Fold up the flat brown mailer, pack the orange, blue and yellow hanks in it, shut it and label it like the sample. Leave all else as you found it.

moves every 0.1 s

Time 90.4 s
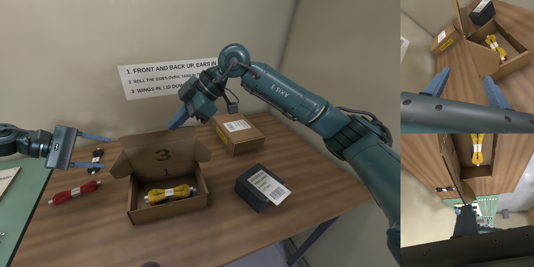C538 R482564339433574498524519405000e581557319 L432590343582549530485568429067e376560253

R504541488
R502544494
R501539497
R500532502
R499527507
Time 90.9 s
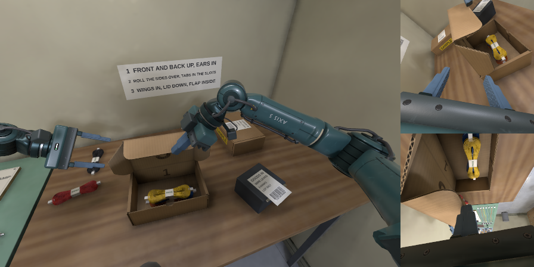C538 R482583337434575497524518404000e586566314 L432590343582549530485568428067e376560252

R498521512500500499500
R497517513
R497514515
R497509512
R501498499
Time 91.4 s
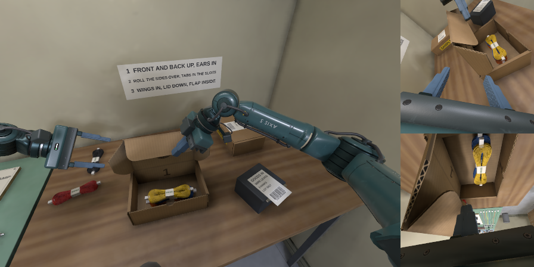C538 R481589342434575497524517404000e583569314 L432590343582549530485568428067e376560252

R506487484
R517483480
R529484482500500500515
R541484488502496502500
R548484493505492506540
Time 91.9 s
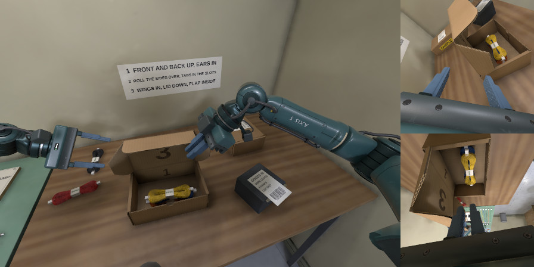C538 R495581334433574497527521406017e595565309 L432590343582549530485568428067e376560252

R552486503509487509532
R552490513513483511540
R544498527516480514536
R532507538518479516500
R512516544518481515500
